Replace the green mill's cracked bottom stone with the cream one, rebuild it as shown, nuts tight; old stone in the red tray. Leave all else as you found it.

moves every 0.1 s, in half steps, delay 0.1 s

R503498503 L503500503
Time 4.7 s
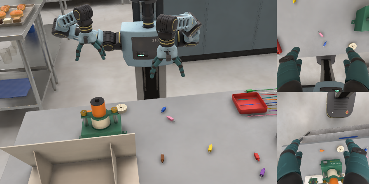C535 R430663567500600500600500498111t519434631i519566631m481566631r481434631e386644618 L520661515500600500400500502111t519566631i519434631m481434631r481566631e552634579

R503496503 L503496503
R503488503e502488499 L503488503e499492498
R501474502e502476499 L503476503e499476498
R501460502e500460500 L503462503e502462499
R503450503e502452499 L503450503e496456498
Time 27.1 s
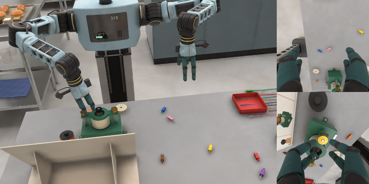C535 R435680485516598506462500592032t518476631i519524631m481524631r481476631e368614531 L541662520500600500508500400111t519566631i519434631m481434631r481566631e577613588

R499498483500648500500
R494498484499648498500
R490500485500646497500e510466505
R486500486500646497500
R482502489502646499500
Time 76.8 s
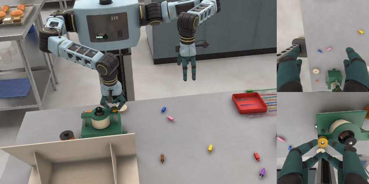C535 R462682491498598517401500486020t519481630i519518631m481505627r481494627e400620525 L541662520500600500508500400111t519566631i519434631m481434631r481566631e577613588

R482498491498352501500
R485498489498352501500
R488496486500352500500
R491496484500354500500
R496496485500366500500
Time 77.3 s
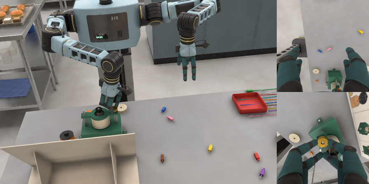C535 R458682487483599504479500402020t519481630i519518631m481505627r481494627e402619526 L542662520500600500508500400111t519566631i519434631m481434631r481566631e577613588

R500496487500384500500t500515495i499474487
R499496493500422500500
Re500492500
hold
hold
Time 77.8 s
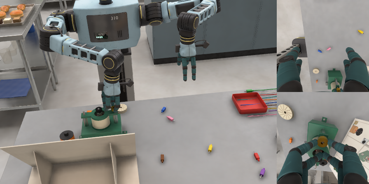C535 R458682485484598495533500406020t519481631i519518631m481505627r481494627e401618526 L542662520500600500508500400111t519566631i519434631m481434631r481566631e577613588

hold
R497488503
R497478503
R497468503
R498464504500506500500
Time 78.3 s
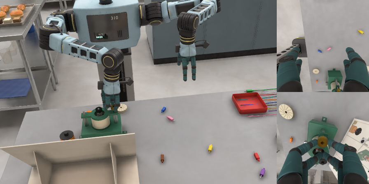C535 R458680485484599495533500406020t519481631i519518631m481505627r481494627e401617526 L542662520500600500508500400111t519566631i519434631m481434631r481566631e577613588

R502466514500542500500i499474488
R508472525500582500500i499475488
R514482535500616500500i499475488
R520492538500632500500i499475488
R524502540500640500500i499474488
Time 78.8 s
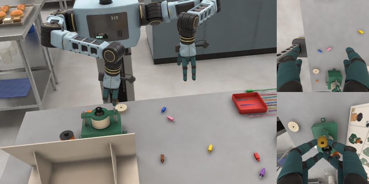C535 R460674489483599503484500401020t519481631i519518631m481505627r481494627e403615526 L542662520500600500508500400111t519566631i519434631m481434631r481566631e577613588

R528508539500642500500i499474488
R531514537500642500500i499475488
R534518534500642500500i498475488e500504500
R536524530500644500500i498474488
R536528524500644500500i498474488
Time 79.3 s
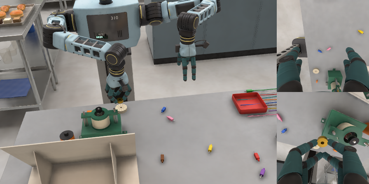C535 R468677497494599516406500466020t519481631i519518631m481505627r481494627e404616526 L542662520500600500508500400111t519566631i519434631m481434631r481566631e577613588

R537534521500644497500i498474488
R535542517500644497500i498475488
R534554513500644497500i498475488
R532566510502642499500i498474488
R528588508502636499500i498474488
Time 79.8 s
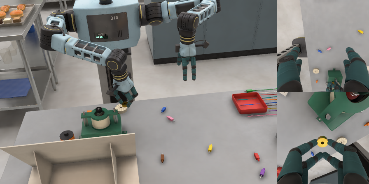C535 R476686500512599513426500568020t519481631i519518631m481505627r481494627e402618526 L541662520500600500508500400111t519566631i519434631m481434631r481566631e577613588

R522608505500624500500i498474488e521526500
R514620504499592498500i498475488e527536501
R507616502499560498500i498474488e525546502
R501592502i498474488e525544502
R500564503i498474488e518536503
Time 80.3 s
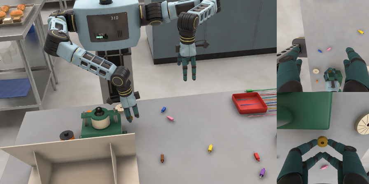C535 R481712501518598502492499600020t519481631i519518631m481505627r481494627e406626526 L542662520500600500508500400111t519566631i519434631m481434631r481566631e577613588

R497534503i498474488
Ri498474488
Ri498474488
Ri498474488
R497500500500502500500i498474488
Ri498474488
